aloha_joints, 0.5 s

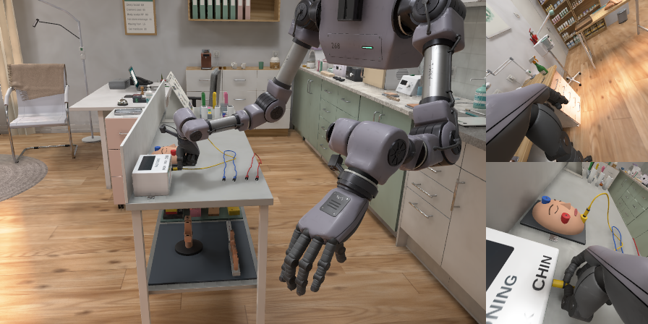R joints 11 17 73 -5 -93 133, 428 -485 34, 29 8 -95, -66 -71 -26, 0, tips 14 41 107, 21 54 111, 5 45 63, -12 43 56, -28 40 51. L joints 22 23 85 23 -71 -2, 590 425 183, 0 0 -100, -100 0 0, 96, tips 15 12 123, 26 -105 124, 5 -106 125, -16 -106 122, -40 -102 103. Torso joints 574. Base. Camera 997 823 559, -52 -79 -33, -84 55 1
[0.385, 0.396, 1.489, 0.405, -1.233, -0.032, 1.00, 0.015, 0.012, 0.123, 0.026, -0.105, 0.124, 0.005, -0.106, 0.125, -0.016, -0.106, 0.122, -0.040, -0.102, 0.103, 0.188, 0.297, 1.281, -0.094, -1.616, 2.316, 0.00, 0.014, 0.041, 0.107, 0.021, 0.054, 0.111, 0.005, 0.045, 0.063, -0.012, 0.043, 0.056, -0.028, 0.040, 0.051, 0.574, 0.000, 0.000, 0.000]

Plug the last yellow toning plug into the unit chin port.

[0.387, 0.396, 1.486, 0.405, -1.233, -0.033, 1.00, 0.015, 0.012, 0.123, 0.026, -0.105, 0.124, 0.005, -0.106, 0.125, -0.016, -0.106, 0.122, -0.040, -0.102, 0.103, 0.190, 0.294, 1.277, -0.093, -1.623, 2.308, 0.00, 0.018, 0.056, 0.098, 0.020, 0.036, 0.097, 0.005, 0.044, 0.063, -0.012, 0.043, 0.056, -0.027, 0.040, 0.051, 0.574, 0.000, 0.000, 0.000]
